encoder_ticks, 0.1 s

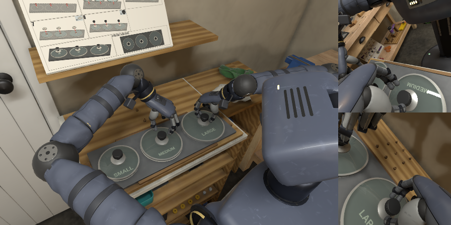R joints 115 63 -105 136 72 -66 59, 433 -177 82, -1 -1 -100, 94 33 -1, 36, tips 15 21 124, 24 72 126, 6 72 125, -10 40 66, -21 39 59. L joints 93 26 -80 90 127 -87 -64, 439 20 112, -2 2 -100, 66 75 0, 37, tips 16 -21 125, 23 -73 126, 7 -73 126, -10 -40 65, -22 -39 59. Torso joints 523. Base. Camera 11 306 671, 59 -43 -68, -54 -84 5
3355,2768,853,3598,2867,1294,2721,36,15,21,124,24,72,126,6,72,125,-10,40,66,-21,39,59,3110,2342,1135,3069,3496,1060,1322,37,16,-21,125,23,-73,126,7,-73,126,-10,-40,65,-22,-39,59,523,0,0,2048

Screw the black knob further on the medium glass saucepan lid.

3330,2816,864,3536,3032,1416,2332,36,15,21,124,24,73,126,6,72,125,-10,40,65,-21,39,59,3130,2336,1108,3052,3509,1106,1463,28,15,-28,125,23,-66,126,7,-66,126,-10,-40,65,-22,-39,59,523,0,0,2048
